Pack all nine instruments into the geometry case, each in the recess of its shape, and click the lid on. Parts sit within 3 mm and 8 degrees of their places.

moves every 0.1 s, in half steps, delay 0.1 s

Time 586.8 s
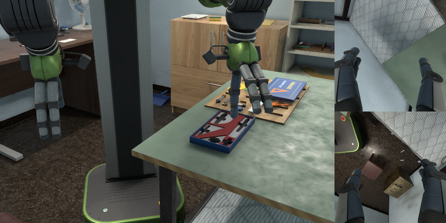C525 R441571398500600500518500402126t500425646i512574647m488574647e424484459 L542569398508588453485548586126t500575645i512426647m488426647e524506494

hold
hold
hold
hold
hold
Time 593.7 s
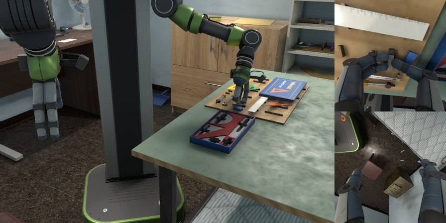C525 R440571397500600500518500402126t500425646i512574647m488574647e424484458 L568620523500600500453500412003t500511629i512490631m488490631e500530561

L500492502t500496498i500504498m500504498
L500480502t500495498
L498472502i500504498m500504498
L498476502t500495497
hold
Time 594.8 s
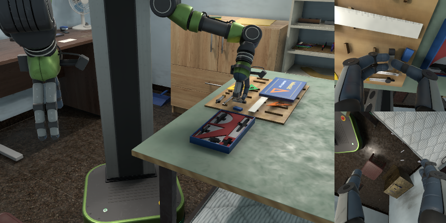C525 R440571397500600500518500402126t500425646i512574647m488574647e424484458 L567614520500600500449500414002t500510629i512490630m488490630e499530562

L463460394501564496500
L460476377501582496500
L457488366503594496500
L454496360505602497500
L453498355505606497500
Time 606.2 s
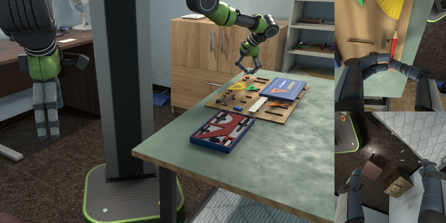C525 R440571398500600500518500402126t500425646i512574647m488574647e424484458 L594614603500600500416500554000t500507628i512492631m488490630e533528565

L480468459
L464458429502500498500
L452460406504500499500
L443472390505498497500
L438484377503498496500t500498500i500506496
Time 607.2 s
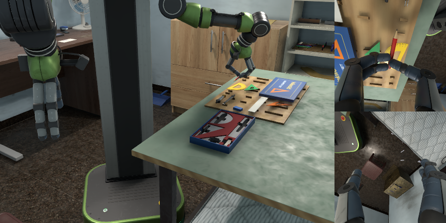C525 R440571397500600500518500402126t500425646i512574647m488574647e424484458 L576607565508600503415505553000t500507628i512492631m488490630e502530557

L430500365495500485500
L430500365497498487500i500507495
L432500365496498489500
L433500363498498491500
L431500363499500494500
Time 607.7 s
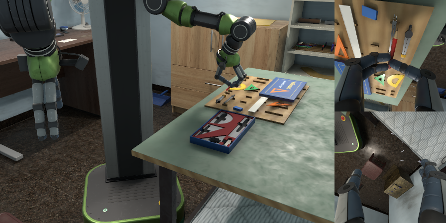C525 R440571397500600500518500402126t500425646i512574647m488574647e424484458 L561607535520598503416515552000t500507628i512492631m488490630e494528569

L431500361501500496500
L431500361503498496500
L433500363504498499500
L433502363505498503500
L436506368507496508500
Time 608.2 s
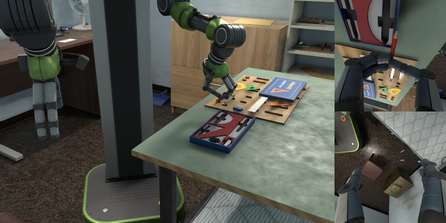C525 R440571397500600500518500402126t500425646i512574647m488574647e424484458 L547607505524597506416518552000t500507628i512492631m488490630e507530567

L442514377511494515500
L451526392514494521500
L458538407517492528500
L469536432513494525500
L483520464
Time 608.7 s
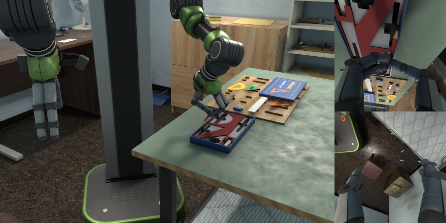C525 R440571397500600500518500402126t500425646i512574647m488574647e424484458 L534613478512598518413501549000t500507628i512492631m488490630e519528536

L492506488502498509500
L498500500
hold
hold
hold
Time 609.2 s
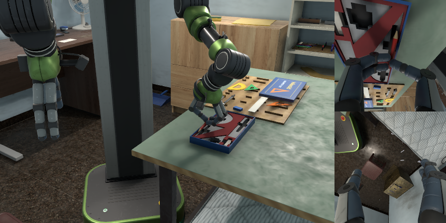C525 R440571397500600500518500402126t500425646i512574647m488574647e424484459 L532614475506598520412495548000t500507628i512492631m488490630e520527532

hold
hold
hold
L500498502t500499500i500507494m500502499
hold
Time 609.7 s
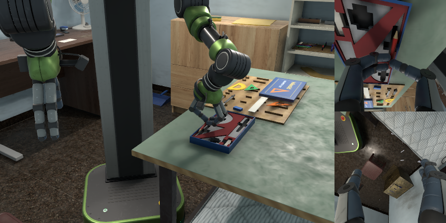C525 R440571397500600500518500402126t500425646i512574647m488574647e424484458 L532614475506598520412495548000t500507628i512492631m488490630e520527532

hold
L500506502500498498500
L500514502500496498500
L500516500
L498514500
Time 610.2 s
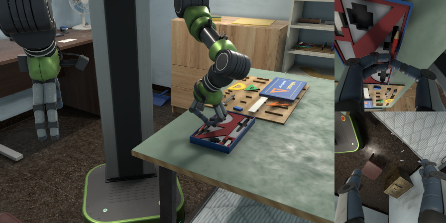C525 R440571397500600500518500402126t500425646i512574647m488574647e424484458 L532615475506598520412496547000t500508629i512492630m488490631e521527532

hold
hold
L500500502
hold
hold
Li500505496m500502500
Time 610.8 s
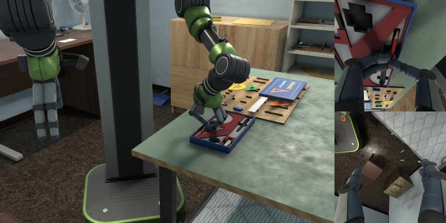C525 R440571397500600500518500402126t500425646i512574647m488574647e424484458 L532618475506598520412496547000t500508629i512492630m488490631e521527530

Lt500499500i500502499m500501500
Lt500501500i500499500m500499500
Lt500502500i500498500m500497499
Lt500503500i500498500
hold
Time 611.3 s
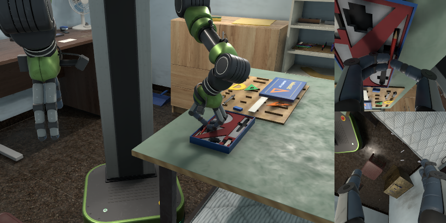C525 R440571397500600500518500402126t500425646i512574647m488574647e424484458 L532618475506598520412496547003t500509629i512490631m488488630e521527530

L500496502t500502500i500498500m500501500
L505482507500498498500t500502500
L511468515498492498500
L522456531495482495500t500501501
L535450548491470492500
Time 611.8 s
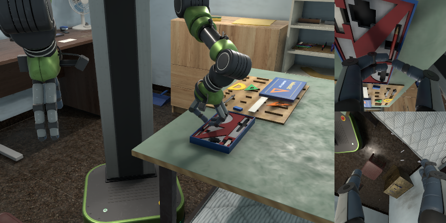C525 R440571397500600500518500402126t500425646i512574647m488574647e424484458 L533614476507598520410497544006t500512629i512489631m488488630e520527533

L548456563489454494500
L557466571487438495500
L563482579485422495500
L567492581483410494500
L566498583483404494500
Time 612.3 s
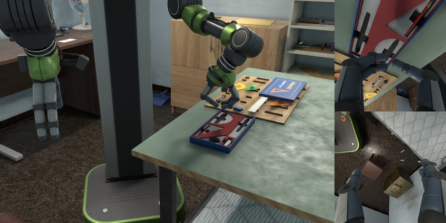C525 R440571397500600500518500402126t500425646i512574647m488574647e424484458 L545607490504599513400503503006t500512630i512489631m488489630e516531551

L566500583483406494500
L563508581484414497500
L562516576488424498500
L557530571490438500500
L552536562494452499500
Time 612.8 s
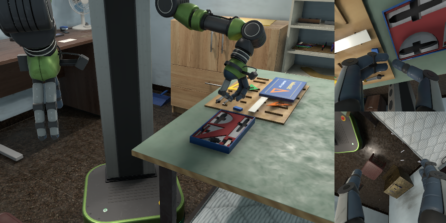C525 R440571397500600500518500402126t500425646i512574647m488574647e424484458 L560609508500600502422501437006t500512630i512489631m488489630e504530562

L534530544496472499500
L518516522
hold
hold
hold
L498508502t500504500i500496500m500496501
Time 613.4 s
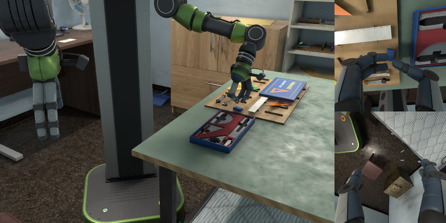C525 R440571397500600500518500402126t500425646i512574647m488574647e424484458 L565613513500600500430500428006t500512630i512489631m488489630e503530561

L498516502500498500500t500507500i500493500m500493501
L498522502i500494500m500494500
L500524502
L500522502
L500518502
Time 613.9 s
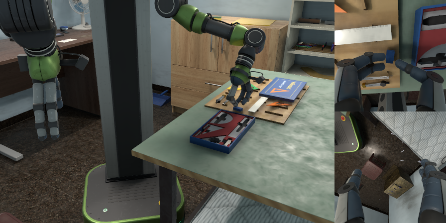C525 R440571397500600500518500402126t500425646i512574647m488574647e424484458 L565617513500600500431500428019t500519630i512482631m488483631e504531561

L500510502
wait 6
L498500502
hold
hold
Lt500495500i500505500m500505500
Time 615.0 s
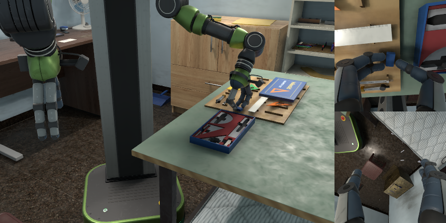C525 R440571397500600500518500402126t500425646i512574647m488574647e424484458 L565619513500600500431500428020t500519630i512482631m488482630e505531561

L500498502
Lt500495500i500505500m500505500
Lt500495500i500506500m500505500
Lt500499499i500501499m500501500
Lt500497498i500502498m500502499
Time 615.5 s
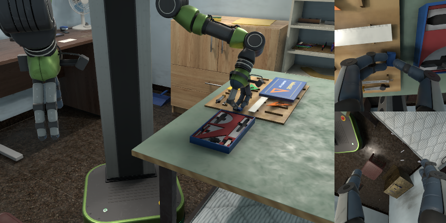C525 R440571397500600500518500402126t500425646i512574647m488574647e424484458 L565619514500600500431500428010t500514630i512487632m488487631e505531561

Lt500497497i500502498m500502498
Lt500497498i500503498
Lt500496498i500504498m500503498
L500496502t500496498m500504498
L500486502t500495498
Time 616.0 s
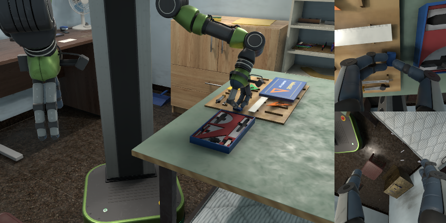C525 R440571397500600500518500402126t500425646i512574647m488574647e424484458 L565619514500600500431500428008t500513628i512487630m488487630e505531561

L500474502
L498472502
hold
L498492502
hold
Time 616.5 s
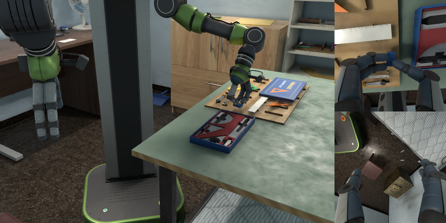C525 R440571397500600500518500402126t500425646i512574647m488574647e424484458 L565615514500600500431500428008t500513629i512487630m488487630e503530561

hold
L488478477500510498500
L475460452500522498500
L462452427501538496500
L455460415501552496500
L449474401501568494500
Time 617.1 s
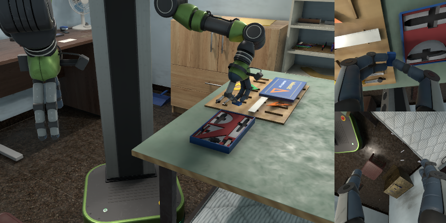C525 R440571397500600500518500402126t500425646i512574647m488574647e424484458 L560609505502600501421502439008t500513629i512487630m488487630e505531562

L445488390503582495500
L441496383505590495500
L441498381505592495500
L439498381507592495500
L441500383507590495500
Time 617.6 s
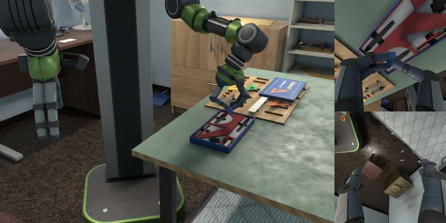C525 R440571397500600500518500402126t500425646i512574647m488574647e424484458 L550607483507600502401507490008t500513629i512487630m488487630e515531553

L445508392507580495500
L450520406507566497500
L456532419505548497500
L463538431504534499500
L477528456502520498500
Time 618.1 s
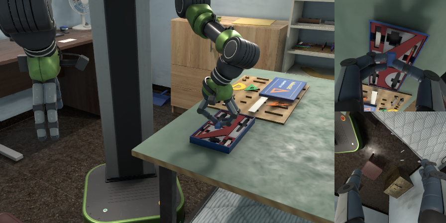C525 R440571397500600500518500402126t500425646i512574647m488574647e424484458 L538610460512599502411510545008t500513629i512487630m488487630e522526530

L490512480500510500500
L496502497
hold
hold
L500508502503500496500
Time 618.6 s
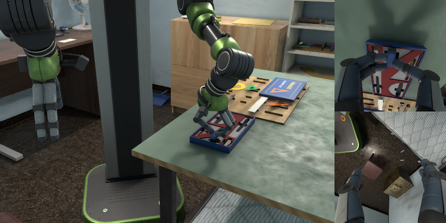C525 R440571397500600500518500402126t500425646i512574647m488574647e424484459 L535614454512599502416509553008t500513629i512487630m488487630e522523521

L498514502506500493500
L498516502
L498510502
L498504502t500494497
L498502502500500502500
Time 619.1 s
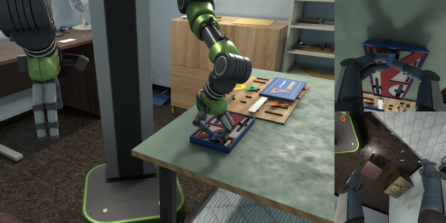C525 R440571397500600500518500402126t500425646i512574647m488574647e424484458 L535617454515599505416511553008t500513629i512487630m488487630e522522519

L500506502502500519500
L504508501503500535500
L504506501503500533500
L504502503
hold
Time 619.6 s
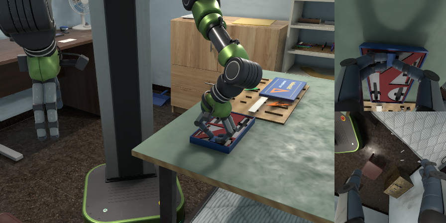C525 R440571397500600500518500402126t500425646i512574647m488574647e424484458 L535619454501600506416497554008t500512629i512487631m488487631e527518512

hold
hold
hold
Lt500496497i500503499m500503499
Lt500499499i500501500m500501500
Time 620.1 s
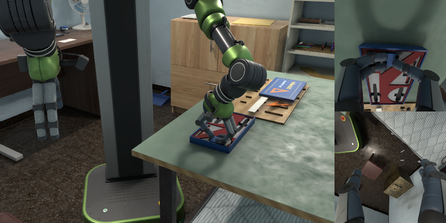C525 R440571397500600500518500402126t500425646i512574647m488574647e424484459 L536619454498600506416495554008t500512629i512487630m488487631e528518511

Lt500501500i500499500m500499500
Lt500502500i500498500m500498500
Lt500503500i500497500m500497500
Lm500498500
L498496502
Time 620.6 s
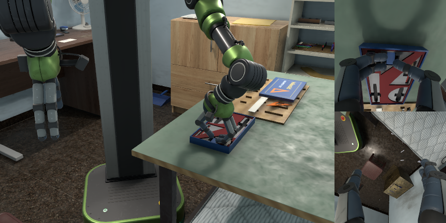C525 R440571397500600500518500402126t500425646i512574647m488574647e424484458 L536619454498600506416495554012t500515629i512486630m488485631e528518511

L498486502i500498500
L498478502
L500478502t500501500i500500501
hold
Li500501500
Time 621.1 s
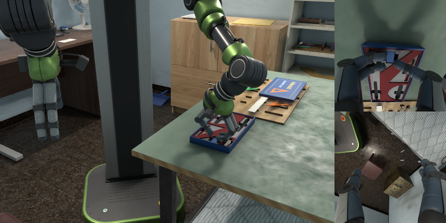C525 R440571397500600500518500402126t500425646i512574647m488574647e424484458 L535616454498600506416495554015t500516629i512484631m488484631e527519514

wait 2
R499494506e501490496 L500494502
R499484506e501482496 L500486502e501484494
R498478508e501474496 L499480504e502476492
R498478508e501474496 L499480504e502476492
Re501482496 Le502484492
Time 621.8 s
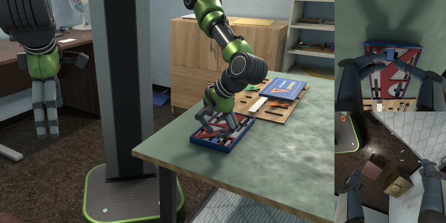C525 R440569397500600500518500402126t500425646i512574647m488574647e424482459 L536614454498600506416495554015t500516629i512484631m488484631e527517514

hold
R497496505
hold
L498498502
Li500501500m500501500
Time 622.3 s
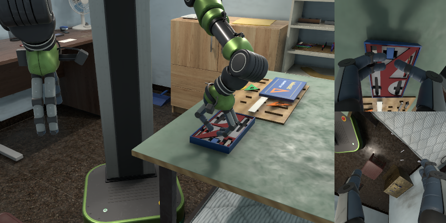C525 R440569397500600500518500402126t500425646i512574647m488574647e424481458 L536613454498600506416495554015t500516629i512484631m488484631e527516514

L504488521t500499500
L514474552498500498500t500497499i500502499m500503499
L523466587497500495500t500499500i500501500m500501500
L528468610493500492500t500498499i500502499m500502499
L532478627490500490500t500500501i500501500m500501500
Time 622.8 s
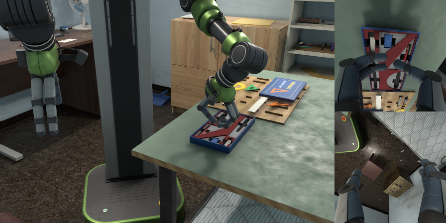C525 R440569397500600500518500402126t500425646i512574647m488574647e424481458 L539608466500600504416498554011t500515629i512486630m488486630e523524530

L535488636489500485500t500498499i500502499m500502499
L537496643489500485500t500501501i500499501m500500501
L539498645491502486500t500500501i500500501
L539498645492502490500
L539500645493502492500
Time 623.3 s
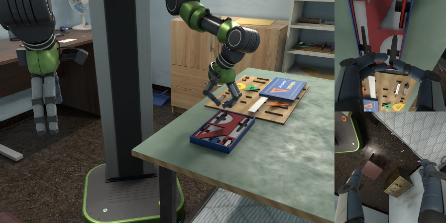C525 R440568397500600500518500402126t500425646i512574647m488574647e424481458 L548607496509600496416510554010t500514630i512487631m488487631e511528559

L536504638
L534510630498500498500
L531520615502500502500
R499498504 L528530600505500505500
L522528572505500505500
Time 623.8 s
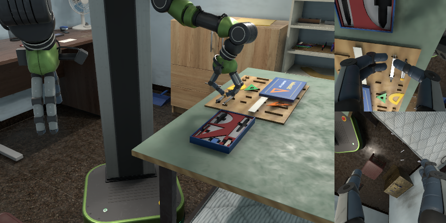C525 R440568398500600500518500402126t500425646i512574647m488574647e424481458 L555609521509599493416511554010t500514630i512487631m488487631e501527567

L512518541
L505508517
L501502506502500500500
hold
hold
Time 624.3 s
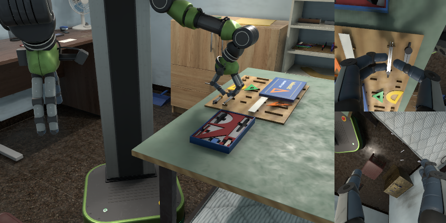C525 R440568397500600500518500402126t500425646i512574647m488574647e424480458 L557612528507600495416508554010t500514630i512487631m488487631e499527566

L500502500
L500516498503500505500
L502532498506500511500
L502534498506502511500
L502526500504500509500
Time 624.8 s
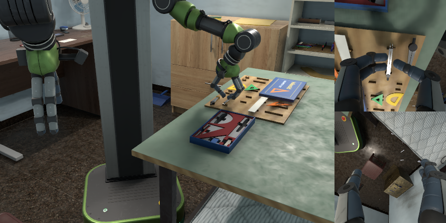C525 R440568397500600500518500402126t500425646i512574647m488574647e424481458 L557616528503600498416504554010t500514630i512487631m488487631e502527564

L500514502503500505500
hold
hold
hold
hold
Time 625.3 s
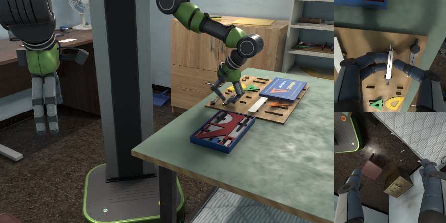C525 R440568397500600500518500402126t500425646i512574647m488574647e424481458 L557618528500600500416500554010t500514630i512487631m488487631e506528561

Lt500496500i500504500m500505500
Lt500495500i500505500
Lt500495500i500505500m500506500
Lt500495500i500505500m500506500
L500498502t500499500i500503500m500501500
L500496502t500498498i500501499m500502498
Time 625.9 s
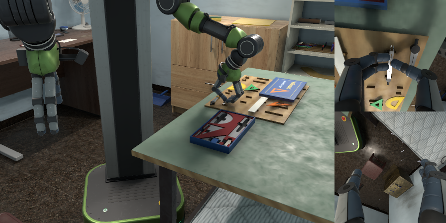C525 R440568397500600500518500402126t500425646i512574647m488574647e424481458 L557618528500600500416500554000t500509630i512492631m488492632e506528561

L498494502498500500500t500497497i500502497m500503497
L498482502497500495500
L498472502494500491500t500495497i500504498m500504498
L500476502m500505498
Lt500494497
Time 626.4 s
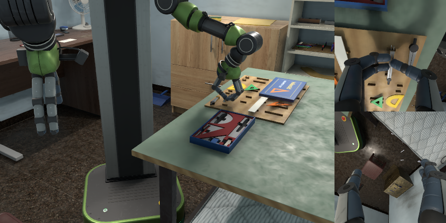C525 R440568397500600500518500402126t500425646i512574647m488574647e424481458 L557615527503600498416504554000t500509629i512492630m488492631e502527564

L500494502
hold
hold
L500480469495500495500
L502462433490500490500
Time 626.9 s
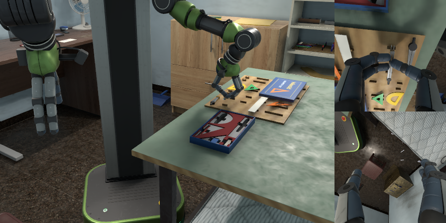C525 R440569397500600500518500402126t500425646i512574647m488574647e424480458 L557614527504600497416505554000t500509629i512492631m488492631e502527564

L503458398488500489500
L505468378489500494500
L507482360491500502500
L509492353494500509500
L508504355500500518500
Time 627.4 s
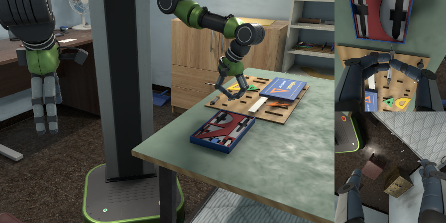C525 R440568398500600500518500402126t500425646i512574647m488574647e424480458 L558607503509599490417513554000t500509629i512492631m488492631e512528558

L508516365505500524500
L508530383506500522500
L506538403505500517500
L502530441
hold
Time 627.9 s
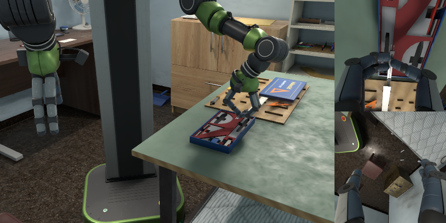C525 R440569397500600500518500402126t500425646i512574647m488574647e424481458 L560612478496600494416500554000t500509629i512492631m488492631e528524537

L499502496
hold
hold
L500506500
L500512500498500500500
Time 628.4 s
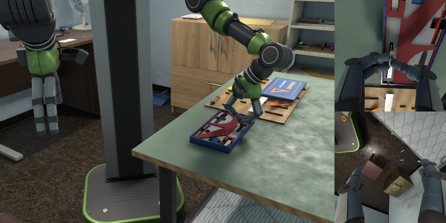C525 R440568397500600500518500402126t500425646i512574647m488574647e424481458 L560614475494600494416498554000t500509629i512492631m488492631e531523532

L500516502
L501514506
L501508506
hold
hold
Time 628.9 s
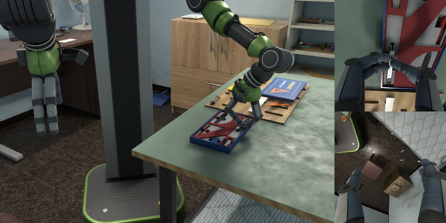C525 R440569397500600500518500402126t500425646i512574647m488574647e424481458 L560617475494600493416499554000t500509629i512492631m488492631e532522531

hold
Lt500497498i500502499m500503498
Lt500499500i500501500m500501500
Lt500502500i500498500m500498500
Lt500503500i500497500m500497500
Lt500503500i500496500m500496500
